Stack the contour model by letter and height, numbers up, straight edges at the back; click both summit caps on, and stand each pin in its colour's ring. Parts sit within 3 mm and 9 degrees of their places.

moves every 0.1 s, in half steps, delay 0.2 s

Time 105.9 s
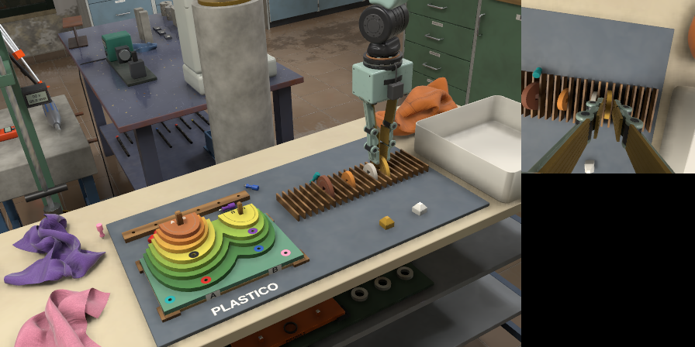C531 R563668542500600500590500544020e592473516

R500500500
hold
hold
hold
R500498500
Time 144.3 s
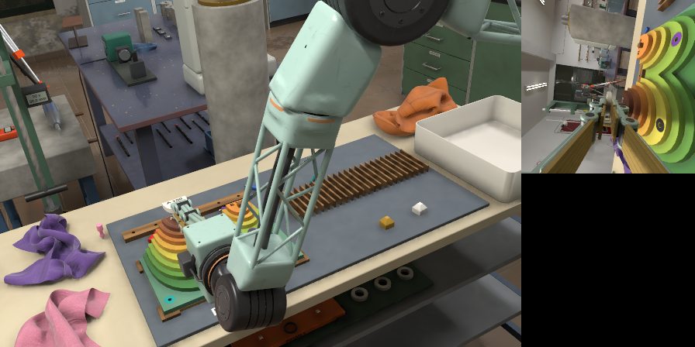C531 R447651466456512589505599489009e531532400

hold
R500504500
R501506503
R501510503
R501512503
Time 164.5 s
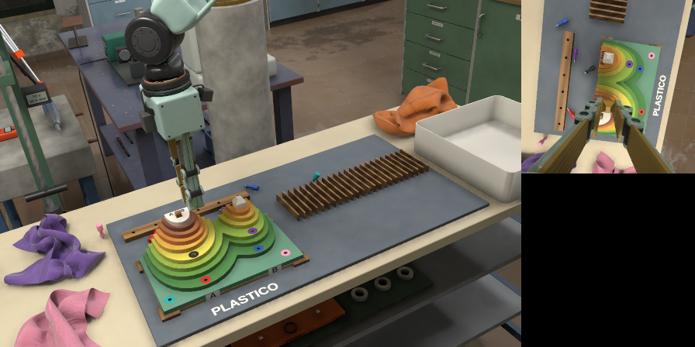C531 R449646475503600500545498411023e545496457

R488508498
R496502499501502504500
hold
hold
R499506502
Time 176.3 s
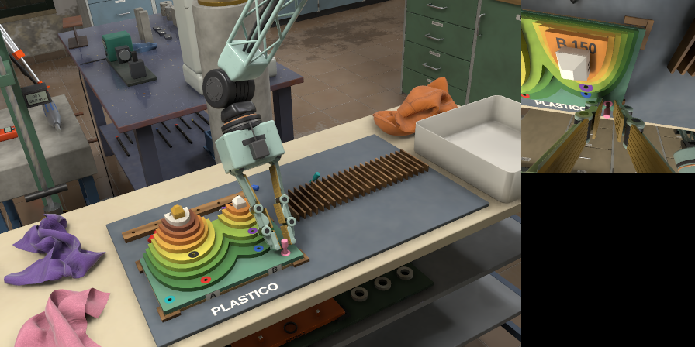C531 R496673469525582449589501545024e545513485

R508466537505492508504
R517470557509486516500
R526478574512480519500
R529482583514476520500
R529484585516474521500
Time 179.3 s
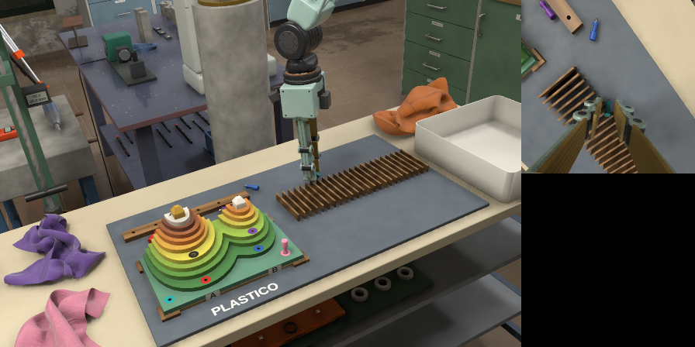C531 R518673536505600495533503594028e568490505

hold
R500500500502500501472
hold
hold
hold
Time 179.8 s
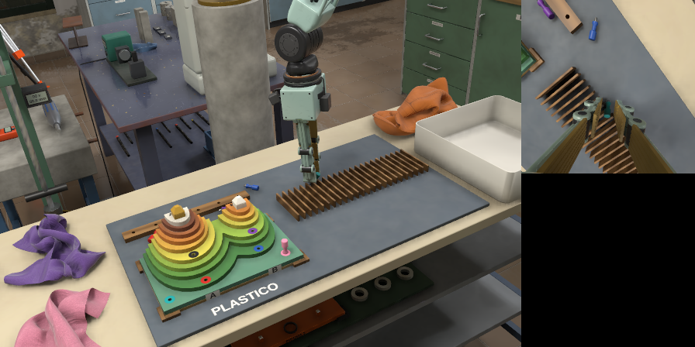C531 R518674536504600496533503594028e568490505

hold
hold
R500498500
R499488502
R498474499
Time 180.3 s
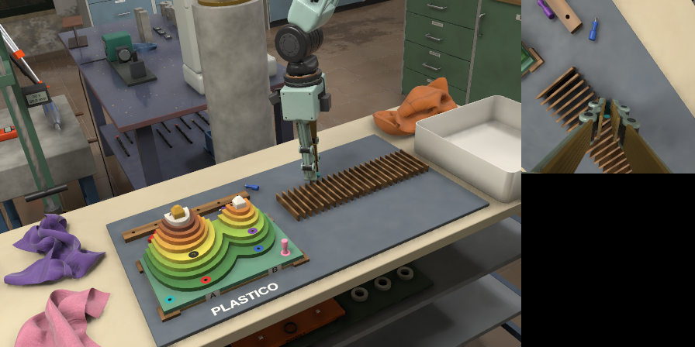C531 R518674536504600496533503594012e568490505

R493452491498504499500
R482438481497512501500
R467428462495522502500
R454428445494530504500
R447428434492534505500
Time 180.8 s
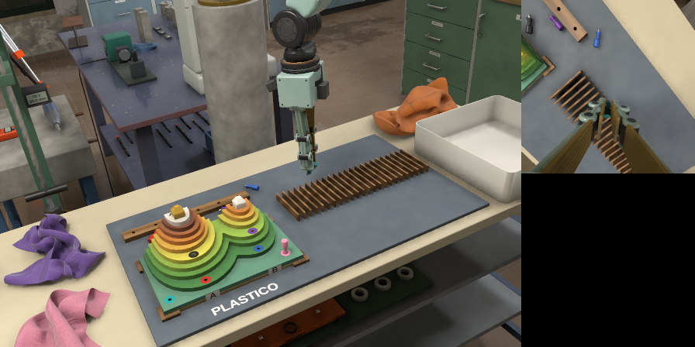C531 R516663533503600495539504592012e571484502

R446430431489536507500
R442434430486536508500
R441442429487536506500
R434458423485536505500
R432476418484536503500
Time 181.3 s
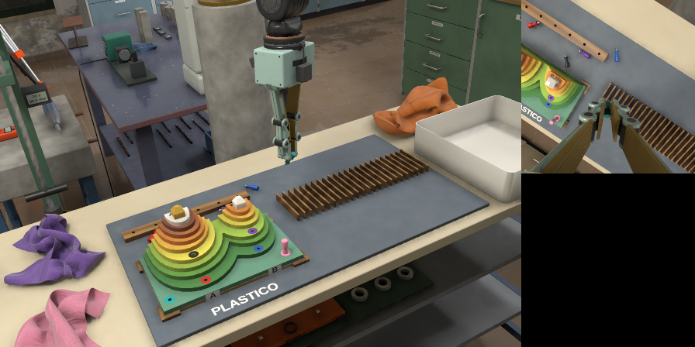C531 R502645516495599489565511575012e574473490

R430494413480534501500
R428500412480534501500
R428502412480532501500
R426502411480532501500
R428504410478532501500
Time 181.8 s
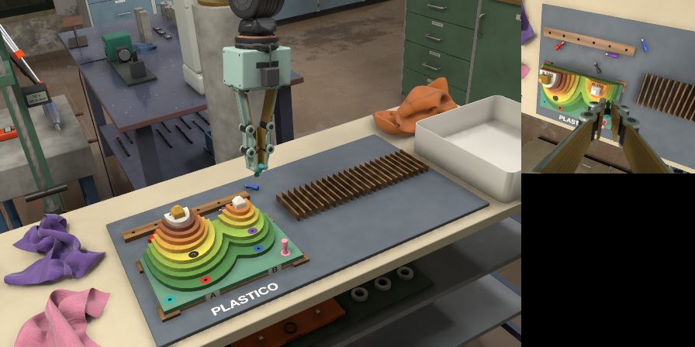C531 R484640494491597479585519549012e569473481

R427504409477534498500
R428506412477534498500
R429510414477532498500
R434526418478532496500
R438540424477532494500
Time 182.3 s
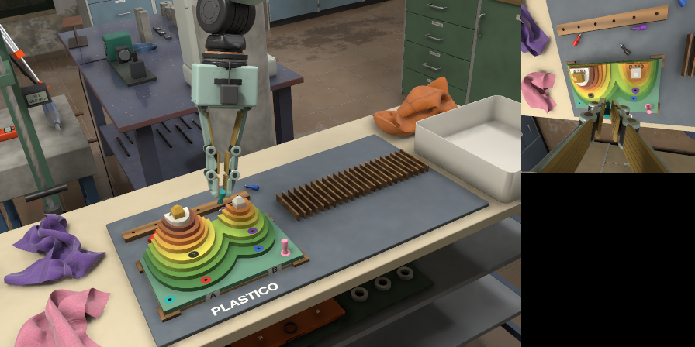C531 R466641471487593467596520519012e560480473

R444556431477532492500
R446566438476532491500
R448570438476530491500
R448572438478530490500
R454568445480528491500
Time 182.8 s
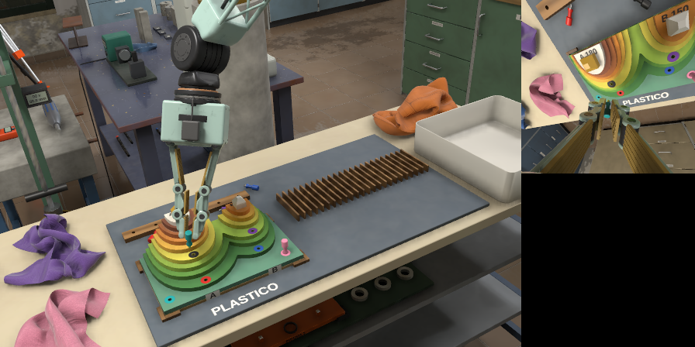C531 R451652453485588455599511489012e548495468

R462562452484524492500
R475552470486518497500
R487536484492510499500
R497518497
hold
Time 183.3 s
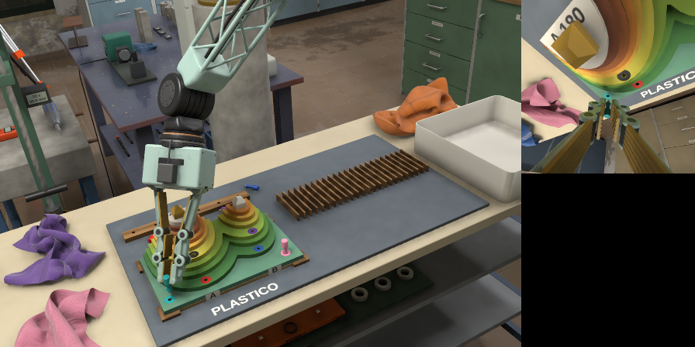C531 R442667440483582446595499469012e538514466

hold
hold
R499504502502500501500
R499508502
R501512503502500501500
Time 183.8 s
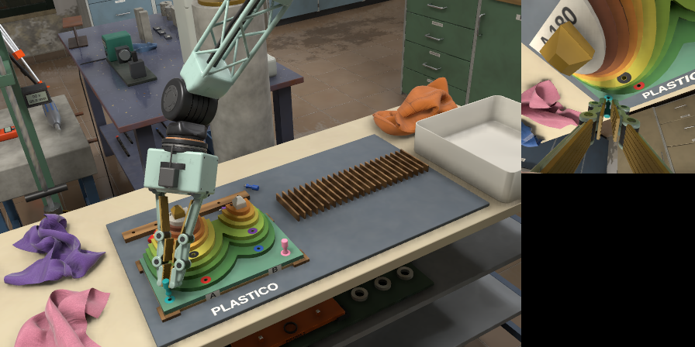C531 R441669440482582445595500468012e537516466

R501514503
R500514500
R500512500
R500508500
hold
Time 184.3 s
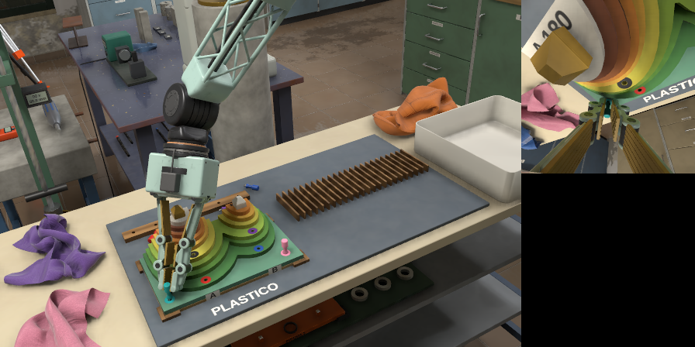C531 R441672441482582446595500468012e537517467

hold
R500500500500500500511
hold
hold
hold
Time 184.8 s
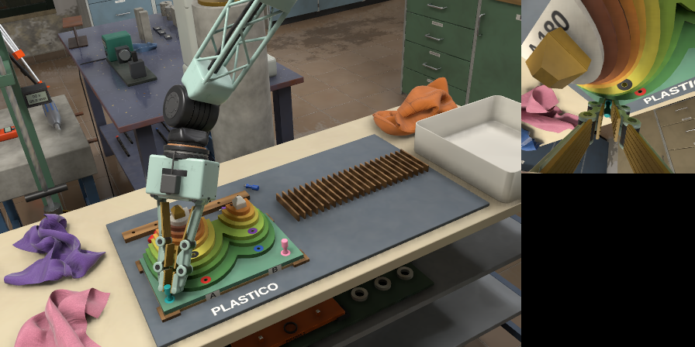C531 R441672441482582446595500468020e537518466

R501496503
R501486504
R504466512502498501533
R507444526503492503500
R512426543502486505500
R515416557504478506500
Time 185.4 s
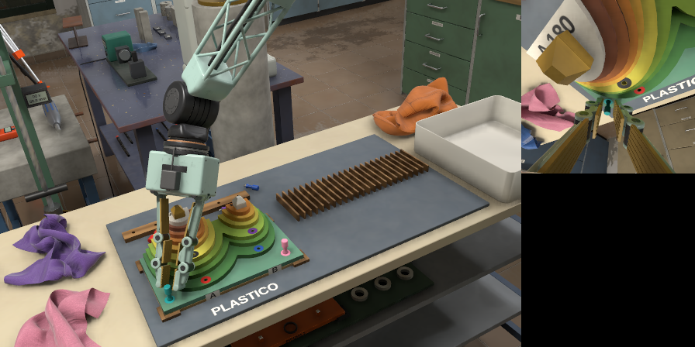C531 R442670442482582446595501469024e538516467

R518414566506474506500
R521416571508472507500
R522434580507474505500
R525458590508474501500
R529480602506474500500
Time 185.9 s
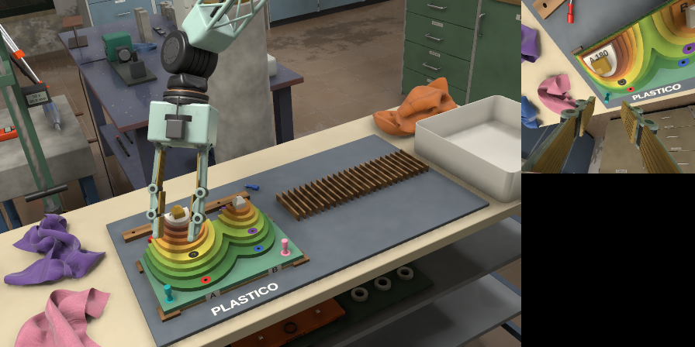C531 R446649456485584448599509486057e545503473

R531498607507476498500
R532508612507478498500
R532512612508478496500
R530524605508476496500
R527544595508476495500
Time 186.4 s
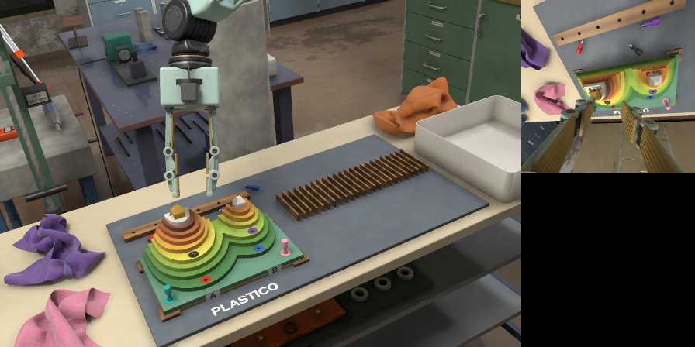C531 R453643482495587451599511508057e549505486

R525566584509474493500
R521584576509474493500
R518594566507474492500
R517592557507476492500
R514576543506482494500
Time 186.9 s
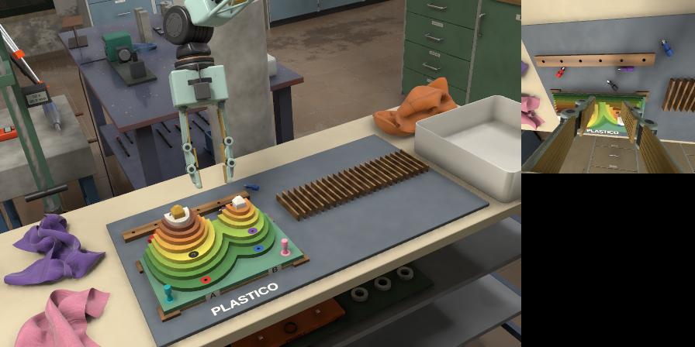C531 R460655506508590457595506530057e546522497

R510554525505488498500
R506532513504494499500
hold
hold
R500500500
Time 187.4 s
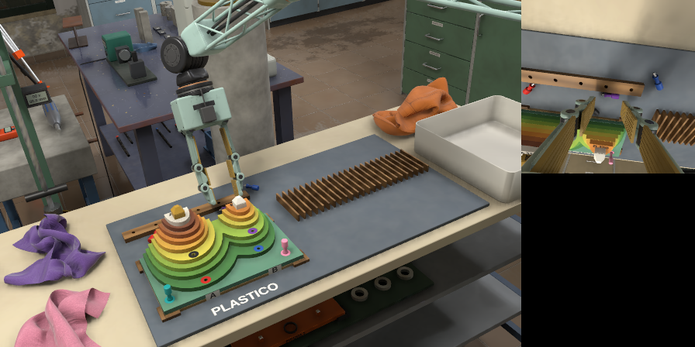C531 R463671515518590461590500543057e542542501

hold
hold
R501508498500498500500
R501516496
R501524496500496500500
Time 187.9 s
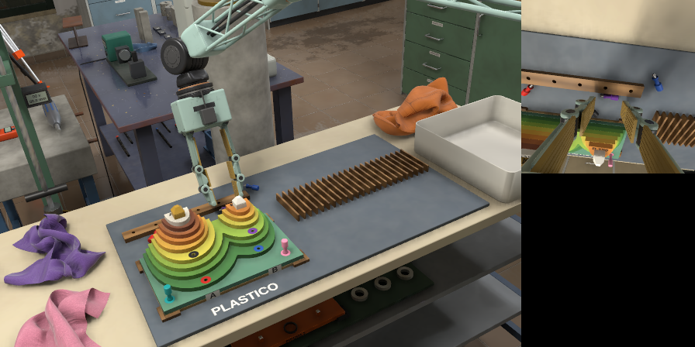C531 R463672516518591462590500543057e542541501

R503524497
R503520497
R501514496
R501506498
hold
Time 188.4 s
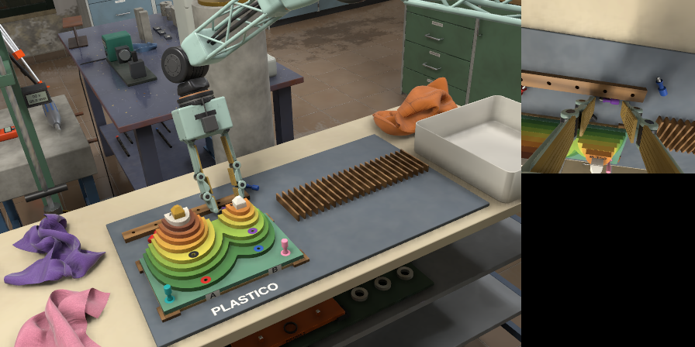C531 R464677515519591462589500545057e541545501

hold
R500500500500500500460
R500500500500500500460
R500500500500500500460
hold
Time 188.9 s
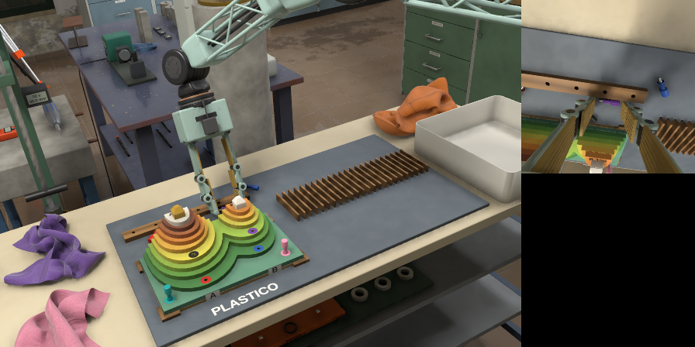C531 R464678514519591462589500545057e541545500

R500500500500500500460
R500500500500500500490
R500500500500500500490
R506500496500500500490
R512500491
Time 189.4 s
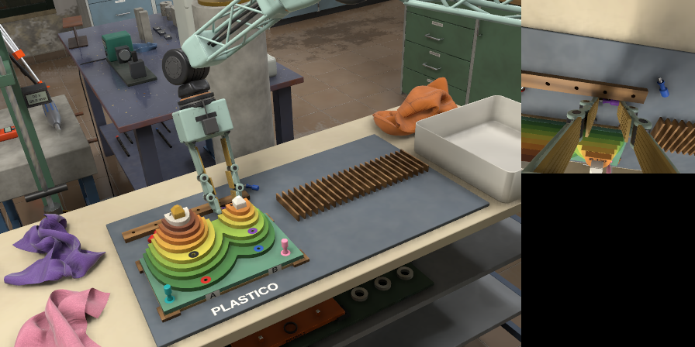C531 R464678514519591462589500545042e541545500

R523498485
R526500482
R526500482
R517500487501500498510
R508502495501500498509
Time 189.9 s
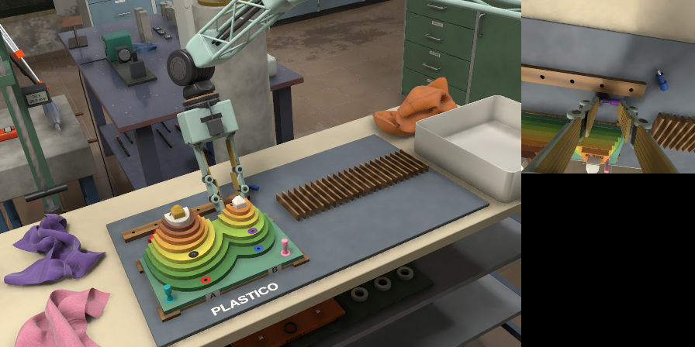C531 R467678512518591462589501545042e542539500

hold
hold
R500498500
R499492502
R499484504497502501500
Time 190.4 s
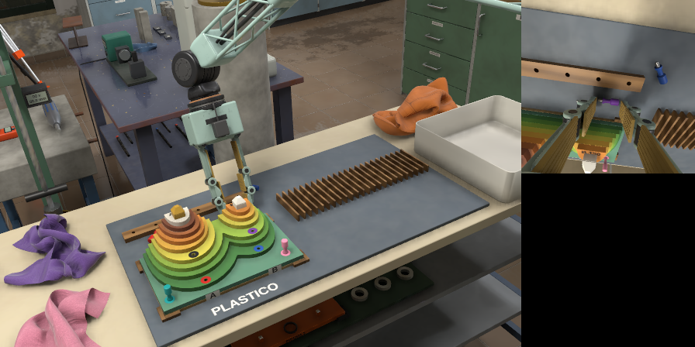C531 R470678510519591463589500545051e542536499

R499480504493508502500
R501480503490516505500
R504488501485524507500
R504494499481530510500
R503500503479532510500
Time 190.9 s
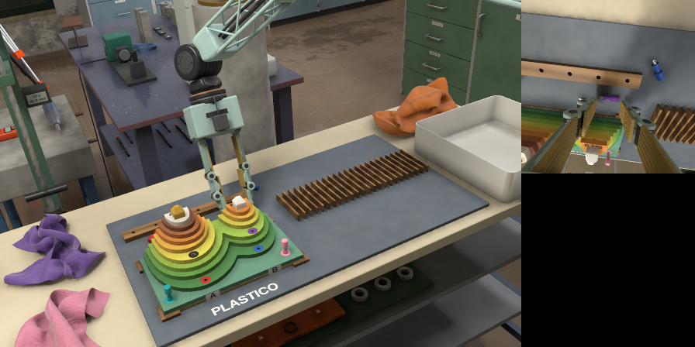C531 R470674511515590459592503540051e544533501

R504498501479534510500
R504498501482534508500
R504498501482536508500
R503498503483536506500
R505498504483536506500
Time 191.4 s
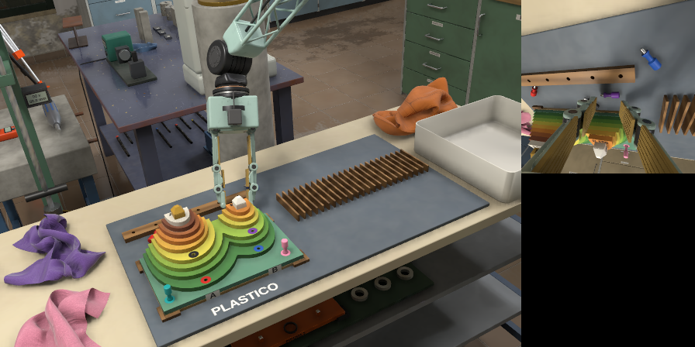C531 R471673511495583444598514512051e552528511

R506496502483536505500
R506498502486536503477
R504500501487536502500
R504498501487536500500
R505498504488536498500
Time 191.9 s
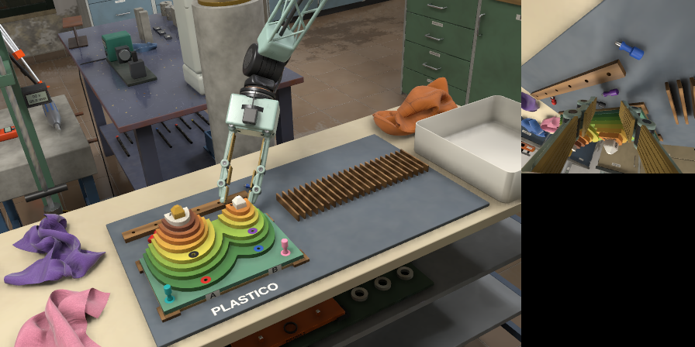C531 R472673511472574438596517478049e559522519

R505498504490536498500
R506500502491536497500
R506498502491536495500
R505496504491536495500
R505500504494536494500
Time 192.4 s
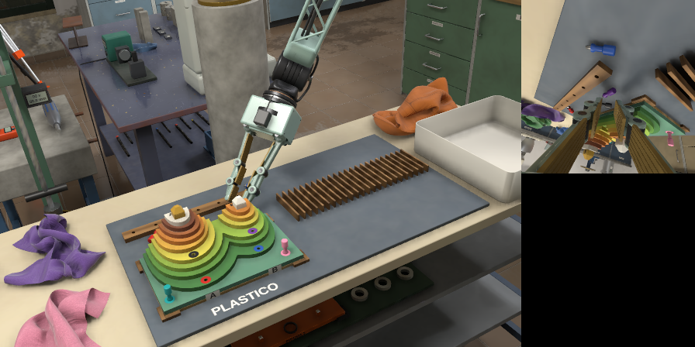C531 R473673512453568443584513447028e563516521

R505500504495536492500
R506498502495536492500
R508498503497536490500
R508502503499534491500
R506500500499524491500
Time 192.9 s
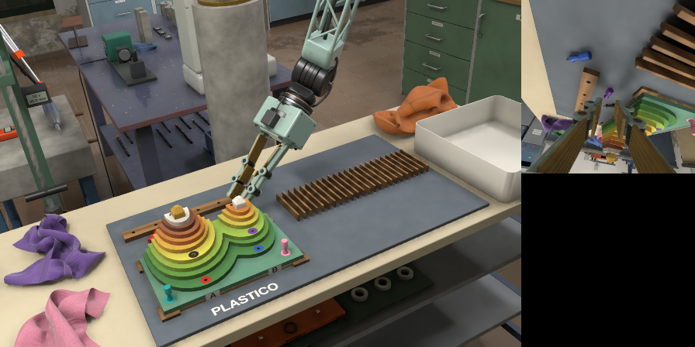C531 R474672513441568457562504422028e565509519

R506502500500516494500
hold
hold
hold
hold
